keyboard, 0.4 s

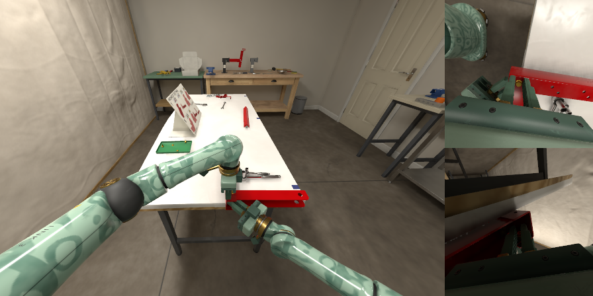R 35 495 350, -73 -1 69, -69 2 -73, 10. L 22 458 355, 1 100 0, 4 0 100, 17. Base. Head 0 35. Camera 531, 0 57 82, 100 0 0

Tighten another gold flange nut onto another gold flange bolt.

R> x10 L> d2 s3 q40
